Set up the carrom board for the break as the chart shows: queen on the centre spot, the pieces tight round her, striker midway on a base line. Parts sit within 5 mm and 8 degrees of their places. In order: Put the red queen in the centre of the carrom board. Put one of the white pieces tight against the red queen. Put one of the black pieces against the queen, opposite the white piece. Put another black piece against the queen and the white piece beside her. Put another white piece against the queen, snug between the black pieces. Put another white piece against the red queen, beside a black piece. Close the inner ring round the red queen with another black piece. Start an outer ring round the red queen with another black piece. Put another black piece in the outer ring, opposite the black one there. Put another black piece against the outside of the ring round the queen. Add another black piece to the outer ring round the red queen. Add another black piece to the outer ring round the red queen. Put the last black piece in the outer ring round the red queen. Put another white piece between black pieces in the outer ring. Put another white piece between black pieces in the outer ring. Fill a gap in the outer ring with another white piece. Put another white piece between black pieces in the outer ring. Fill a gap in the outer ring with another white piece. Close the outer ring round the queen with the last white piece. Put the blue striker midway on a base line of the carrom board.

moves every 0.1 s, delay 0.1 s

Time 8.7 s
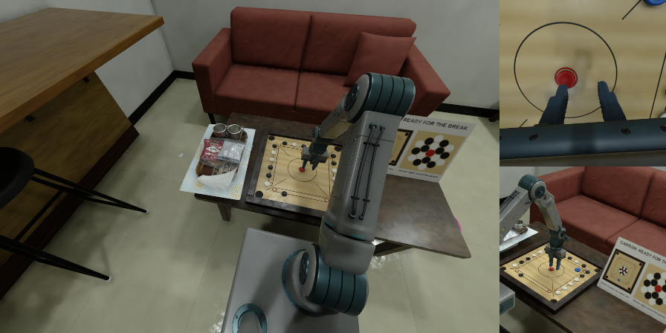C555 R579687376500600500599500486038e569556327

R546501482500485501500
R546503481500486501500
R546505482500486500500
R542505483500486500500
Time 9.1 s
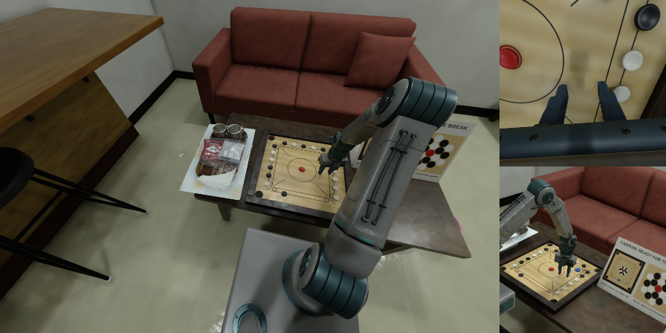C555 R598688369500600500600500507038e583557320

R527503489500491500500
R511502495
hold
hold
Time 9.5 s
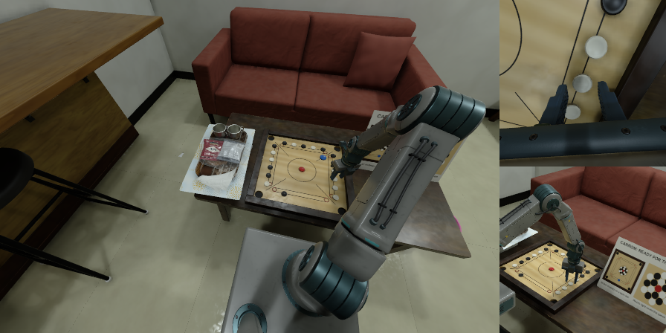C555 R607689365500600500598500518038e589559318

R500507501
R499513502
R500512501
R500506500
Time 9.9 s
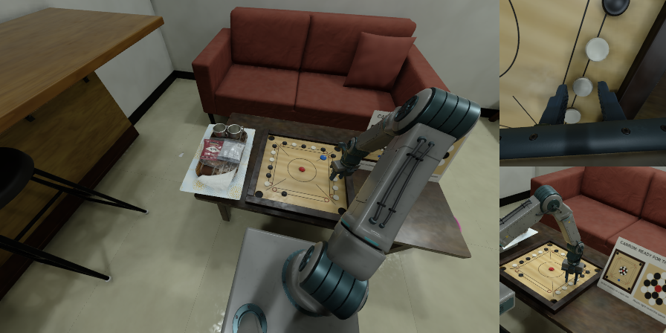C555 R607692365500600500598500518038e589561320

hold
hold
R500500500500500500486
hold
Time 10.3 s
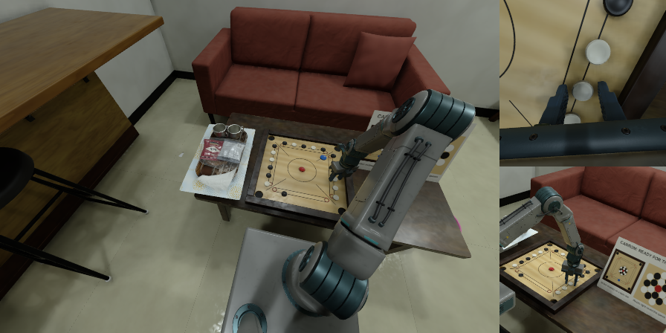C555 R607693365500600500598500518038e589562320

hold
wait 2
R500499500500500500495
hold
hold
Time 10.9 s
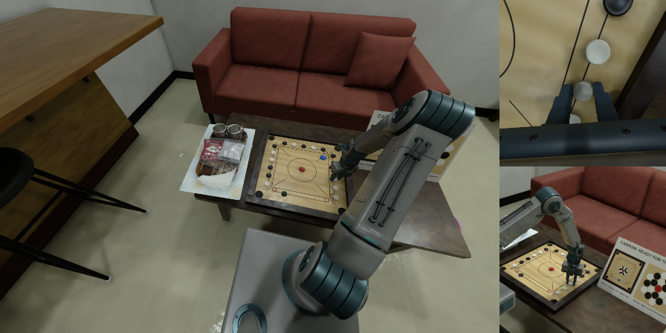C555 R607693365500600500598500518027e589561320

hold
R488489504
R475479508500499500500
R464481511500493499500
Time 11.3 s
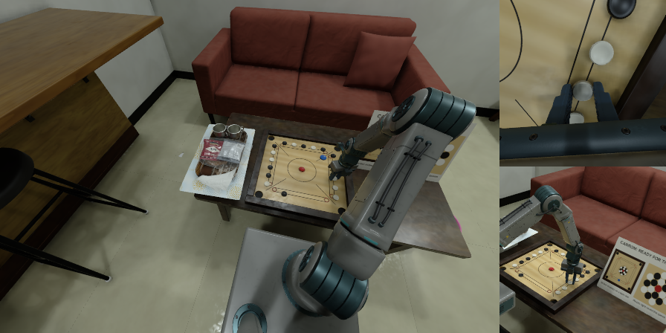C555 R603689367500600500598500518027e586558320

R460492511500487500500
R457499512500484500500
R457501513500483500500
R457504513500482500500
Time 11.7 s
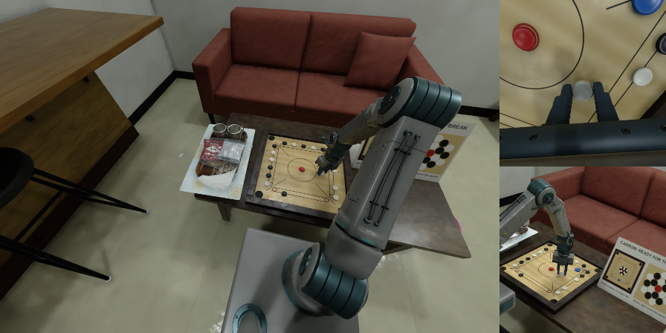C555 R586687372500600500592499538027e577556323

R461506512500484501500
R475504507500490501500
R490502503
hold
